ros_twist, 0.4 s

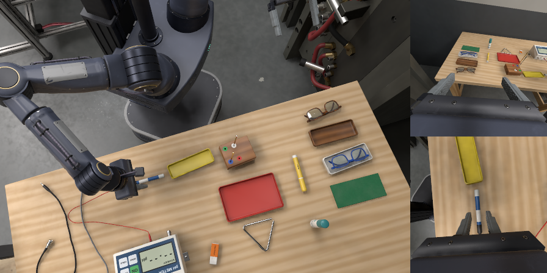R 159 -493 36, 30 23 -93, 60 -80 0, 33. L 446 76 241, 56 -68 -47, -76 -64 2, 110. Camera 396 -542 1022, -10 25 -96, 93 36 0

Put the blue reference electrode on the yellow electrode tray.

right_twist: {linear: {x: 0.014, y: 0.011, z: -0.044}, angular: {x: 0.00, y: 0.00, z: 0.00}}
right_gripper: {position: 0.033}
left_twist: {linear: {x: 0.000, y: 0.000, z: 0.000}, angular: {x: 0.00, y: 0.00, z: 0.00}}
left_gripper: {position: 0.110}
